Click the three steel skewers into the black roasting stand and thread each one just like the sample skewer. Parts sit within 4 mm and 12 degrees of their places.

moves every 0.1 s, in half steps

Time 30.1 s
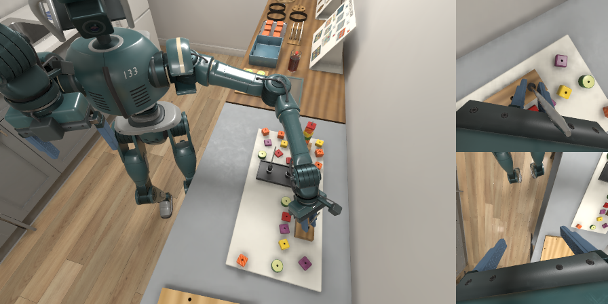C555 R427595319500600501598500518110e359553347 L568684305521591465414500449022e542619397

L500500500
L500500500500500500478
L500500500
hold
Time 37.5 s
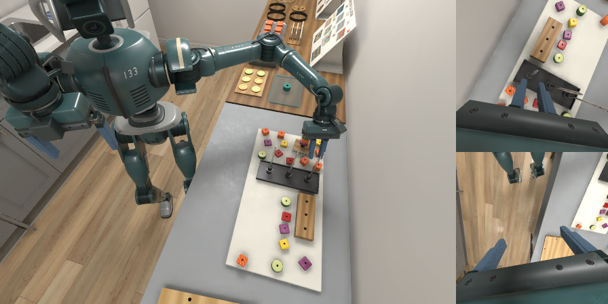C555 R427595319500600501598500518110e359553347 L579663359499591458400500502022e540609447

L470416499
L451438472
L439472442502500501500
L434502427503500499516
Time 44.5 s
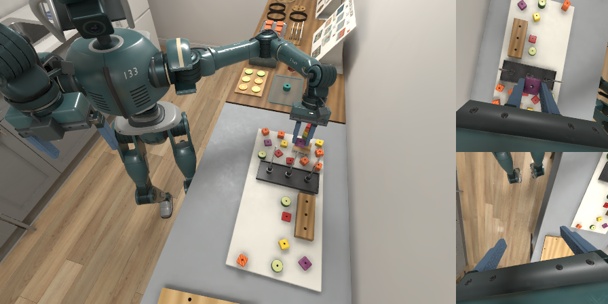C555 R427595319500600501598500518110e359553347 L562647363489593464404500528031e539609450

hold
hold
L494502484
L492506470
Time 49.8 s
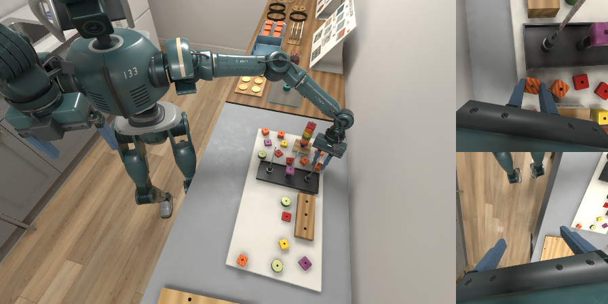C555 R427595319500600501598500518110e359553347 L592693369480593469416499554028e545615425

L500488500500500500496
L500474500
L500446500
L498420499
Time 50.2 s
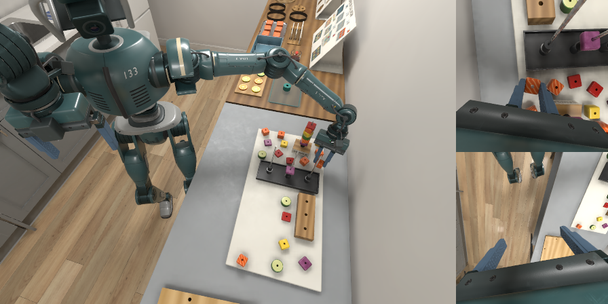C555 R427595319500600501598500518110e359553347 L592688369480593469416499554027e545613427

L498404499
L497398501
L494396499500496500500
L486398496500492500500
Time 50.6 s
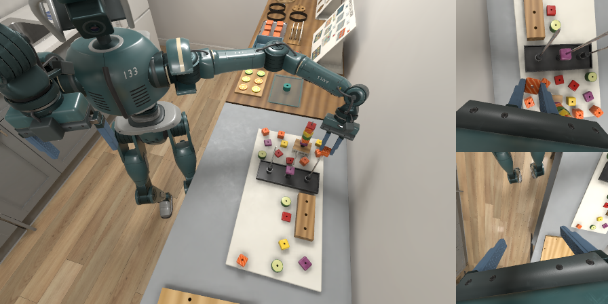C555 R427595319500600501598500518110e359553347 L592667368481593469415500553027e544610433

L470404493499488502500e497498531
L451414491499484502500e494502539
L431432487500480500500e489502548
L415452484500478500500e487502549
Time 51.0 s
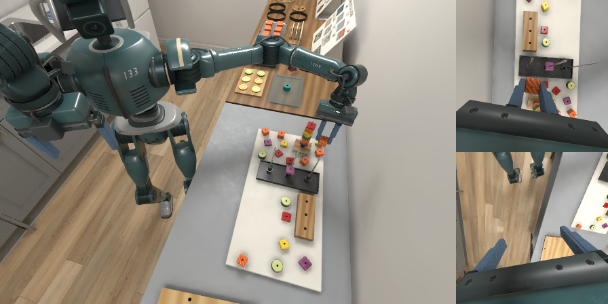C555 R427595319500600501598500518110e359553347 L580648366486593467409501541027e542610441

L407470482499478502500
L412482482499480502500
L428494485501486503500
L450502489501492503500
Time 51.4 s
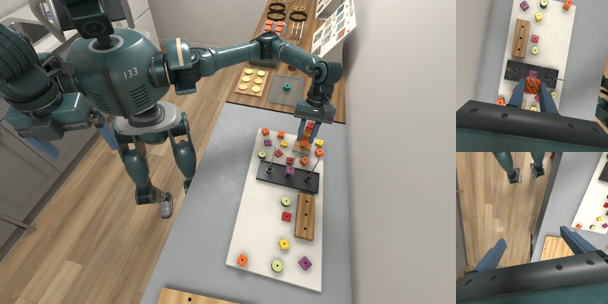C555 R427595319500600501598500518110e359553347 L565644363490593465405501530027e540610449

L476504496
L492502499
hold
hold
L496504485
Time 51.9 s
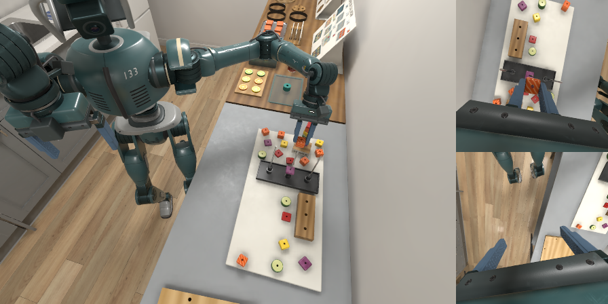C555 R427595319500600501598500518110e359553347 L562645362490593465404500528027e539610449

L493506473
L494510475
L498512486498498499500
L500518496
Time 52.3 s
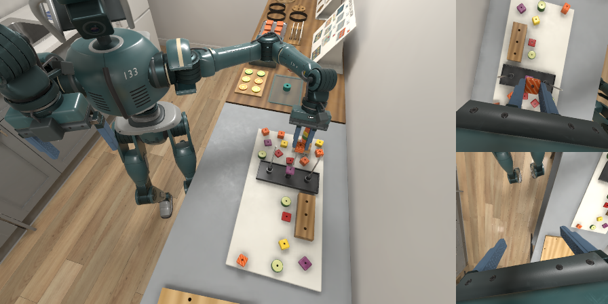C555 R427595318500600501598500518110e359553347 L561647358490593465404500528027e540610446

L499522502
L500526500
L500532500
L500550500
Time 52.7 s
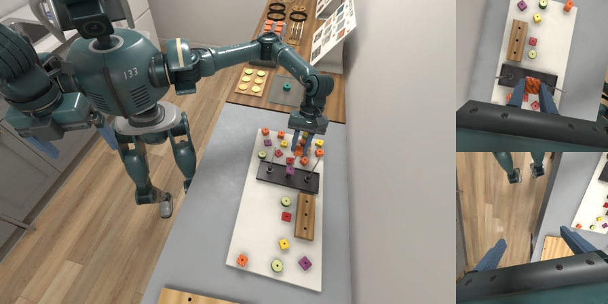C555 R427595319500600501598500518110e359553347 L561652358490593465404500528027e540610448

L500568500
L502576501e502504501
L502576501e503508499
L500576500
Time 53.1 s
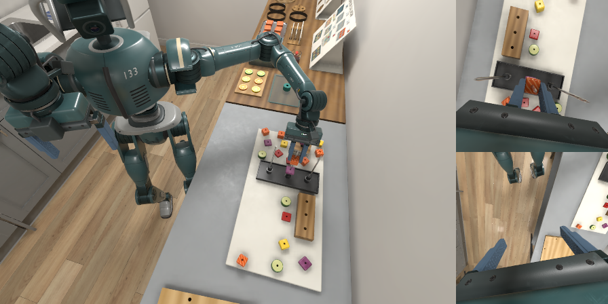C555 R427595319500600501598500518110e359553347 L561667358490593465404500528027e540610448

L500572500
L500550500
L500524500500500500519
L500508500
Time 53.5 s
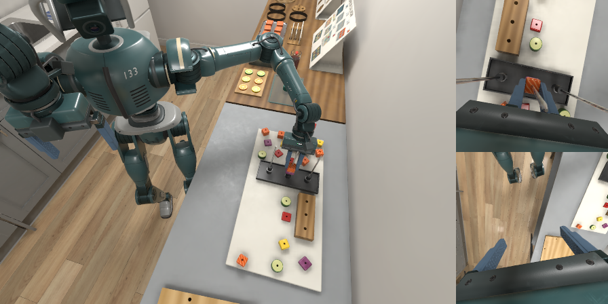C555 R427595319500600501598500518110e359553347 L561678358490593464404500528027e540610446

hold
hold
hold
hold
L502478510
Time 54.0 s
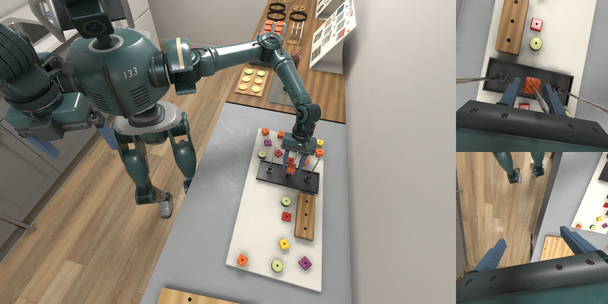C555 R427595319500600501598500518110e359553347 L561678358490593465404500528046e541610446

L502458521
L488454536
L471468550
L452496562e467496564
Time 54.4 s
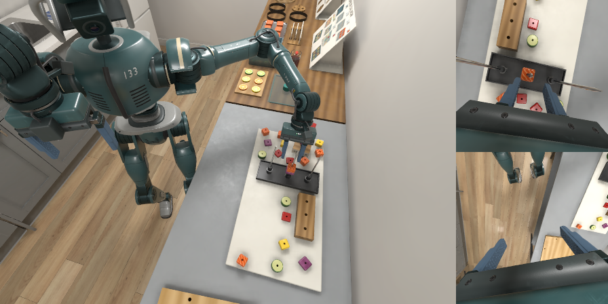C555 R427595319500600501598500518110e359553347 L559671363490593464404500528046e537609454

L439522562e463500567
L433538562
L433544557
L438552555
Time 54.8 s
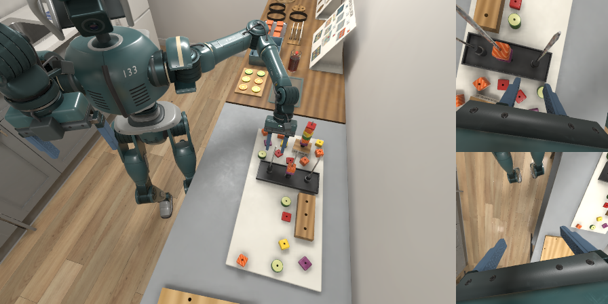C555 R427595319500600501598500518110e359552347 L545677378490593464404500528046e529608467

L449550545
L470546528
L486538511
L497524503
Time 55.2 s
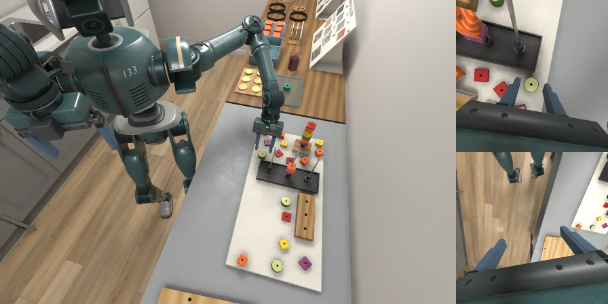C555 R427595319500600501598500518110e359552347 L538685384490593464404500528046e526606471

hold
hold
hold
L500520500500502500500
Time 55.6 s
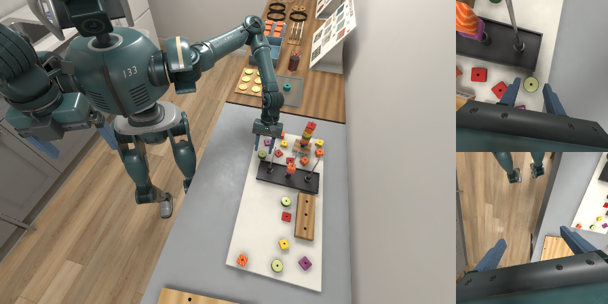C555 R427595319500600501598500518110e359552347 L538687384490593464404500528046e526606471

L500540500
L500542500
L502528501
L500512500
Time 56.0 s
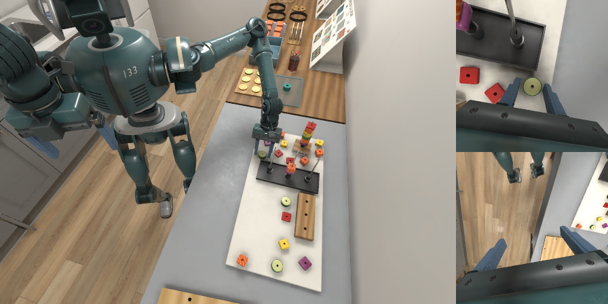C555 R427595319500600501598500518110e359552347 L538695384489593465404500529046e528607468

L500504500
hold
L502500501502500501484
hold
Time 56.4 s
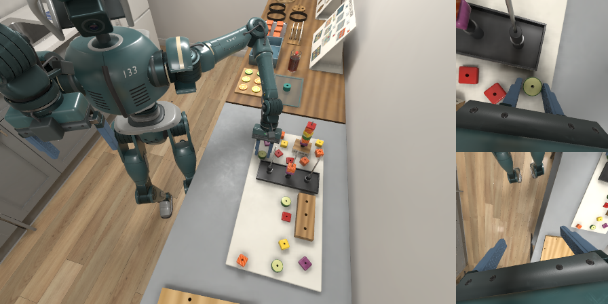C555 R427595319500600501598500518110e359552347 L538695384489593465404499529036e529607467

L500500500500500500500
hold
L500498500
L500488500500500500495
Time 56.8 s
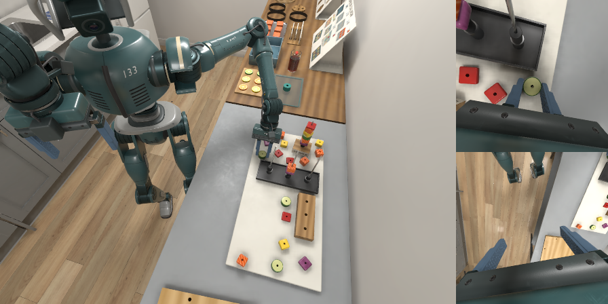C555 R427595319500600501598500518110e359552347 L538695384489593465404500529034e528607467

L502474501
L508448501e482502520
Re500500500 L519424497
L528410486e492500507
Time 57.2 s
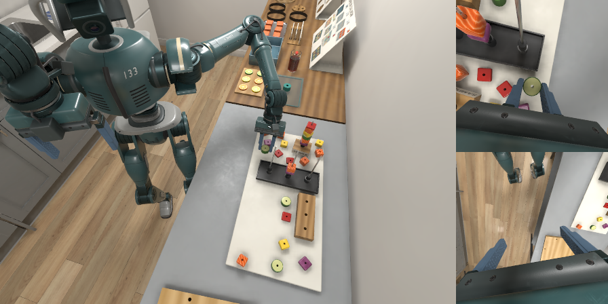C555 R427595319500600501598500518110e359553347 L540685384489593465404500528034e526606471

L537404471e508500493
L540406461e519506478
L541406457e526498466
L541412457e531506461
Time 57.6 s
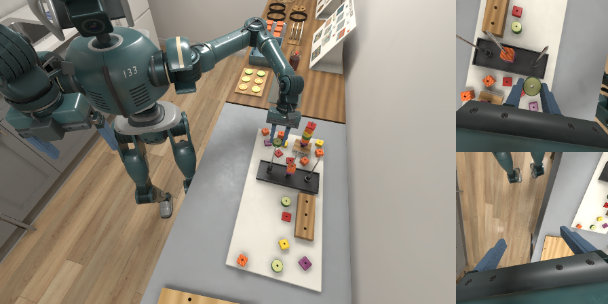C555 R427595319500600501598500518110e359552347 L549663376489593465404499528034e529606467

Re500498500 L543410453
L549418450
L550434452
L546460457
